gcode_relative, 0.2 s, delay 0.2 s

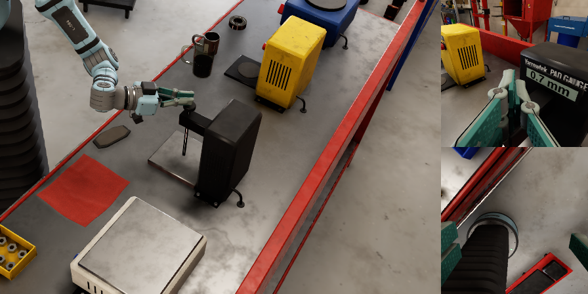R 551 -212 226, 0 0 -100, 0 -100 0, 120. L 330 569 259, -3 98 -18, 100 3 0, 0. Camera 1367 249 1259, -63 27 -73, 26 96 13

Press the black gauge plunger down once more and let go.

T2 G91 G1 X0.0 Y-0.2 Z22.8 A0.0 B0.0 C0.0 S0.3
